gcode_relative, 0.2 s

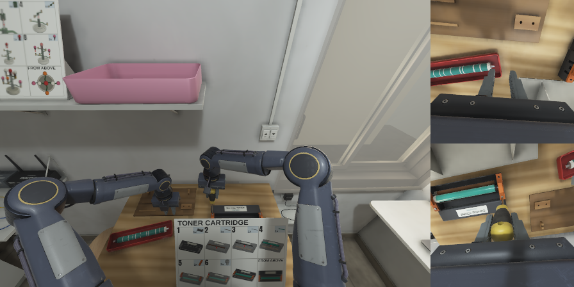R 493 12 215, 0 0 -100, 9 100 0, 32. L 464 213 128, 0 0 -100, 1 -100 0, 26. Base. Camera 61 1 822, 81 0 -59, 0 -100 0

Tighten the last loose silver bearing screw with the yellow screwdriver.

T1 G91 G1 X0.1 Y0.3 Z-3.6 A-0.1 B0.0 C2.6 S0.0
